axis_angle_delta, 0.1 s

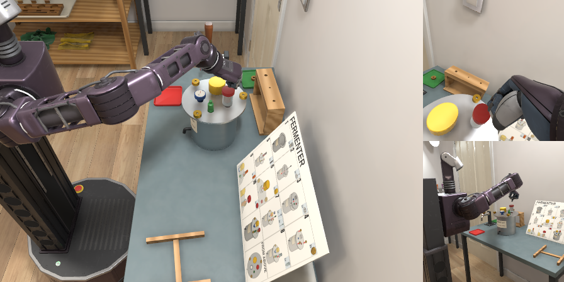R 628 63 1031, 1 31 -95, 100 0 1, 0, tips 20 39 69, 14 43 105, 5 37 65, -8 34 57, -20 32 53. Base. Camera 557 -760 1722, 1 65 -76, 100 -1 1

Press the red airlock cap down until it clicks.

position: -0.1 0.1 -0.4; rotation: -0.01 -0.96 -0.28 5.2; thumb: -0.1 -0.1 -0.1; index: 0.0 -0.1 0.0; middle: 0.0 0.0 -0.2; ring: 0.0 0.0 -0.1; little: 0.1 0.0 -0.3
